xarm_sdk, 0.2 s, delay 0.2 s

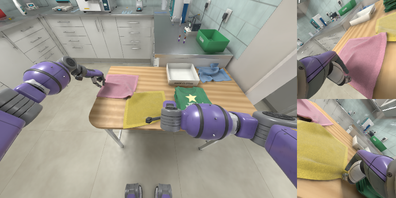R 437 -104 823, 8 -15 -98, 99 -13 10, 0, tips 16 39 123, 17 56 124, 6 45 63, -10 43 56. L 654 317 840, 0 0 -100, -77 64 0, 2, tips 15 -35 124, 16 -59 125, 6 -44 74, -10 -40 66. Base. Head 0 52. Camera 161 0 1308, 62 0 -78, 0 -100 0
right.set_servo_cartesian([436.6, -104.1, 823.5, 174.1, 8.1, 81.4])
right.set_gripper_position(0)
right.move_thumb(16.1, 38.7, 123.4)
right.move_index(17.2, 55.9, 124.5)
right.move_middle(6.3, 45.1, 62.7)
right.move_ring(-10.0, 43.0, 55.8)
left.set_servo_cartesian([653.7, 317.3, 839.7, 179.9, 0.0, -129.7])
left.set_gripper_position(16)
left.move_thumb(15.1, -34.7, 124.5)
left.move_index(16.1, -59.3, 125.3)
left.move_middle(6.0, -43.6, 74.2)
left.move_ring(-10.0, -40.3, 66.0)
base.move(0.0, 0.0, 0.0)
head.move(-0.1, 51.7)

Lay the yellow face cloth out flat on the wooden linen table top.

right.set_servo_cartesian([436.5, -104.4, 823.5, 174.1, 8.1, 81.4])
right.move_thumb(17.0, 55.6, 116.5)
right.move_index(19.3, 40.3, 118.2)
right.move_ring(-10.0, 42.8, 55.9)
left.set_servo_cartesian([658.0, 293.9, 847.8, 179.8, 0.0, -128.4])
left.set_gripper_position(42)
left.move_thumb(15.1, -32.7, 124.5)
left.move_index(15.0, -61.3, 125.3)
left.move_middle(6.0, -43.5, 74.3)
left.move_ring(-10.0, -40.2, 66.0)
base.move(-0.1, -0.2, 0.0)
